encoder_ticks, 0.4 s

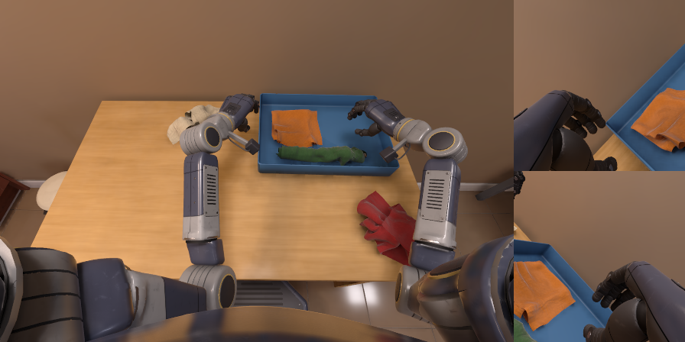R joints 68 25 -49 92 66 -58 -48, 555 -292 1011, 45 22 -87, 78 38 50, 30, tips 15 24 124, 21 70 125, 4 70 126, -12 70 122, -27 72 109. L joints -63 25 61 97 12 -50 -36, 575 18 1012, 45 -22 -87, -79 36 -50, 40, tips 15 -19 124, 21 -74 125, 4 -75 126, -13 -75 122, -28 -76 109. Torso joints 677. Base. Head 0 60. Camera 100 -1 1522, 50 0 -87, 0 -100 0
2825,2336,1494,3100,2801,1385,1498,30,15,24,124,21,70,125,4,70,126,-12,70,122,-27,72,109,1331,2337,2741,3153,2180,1481,1643,40,15,-19,124,21,-74,125,4,-75,126,-13,-75,122,-28,-76,109,677,0,0,2048,2048,2729

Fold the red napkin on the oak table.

2817,2403,1521,2975,2962,1312,1334,47,15,14,124,21,80,125,4,80,126,-13,81,122,-27,83,109,1331,2337,2741,3153,2180,1481,1642,40,15,-19,124,21,-74,125,4,-75,126,-13,-75,122,-28,-76,109,677,0,0,2048,2048,2729
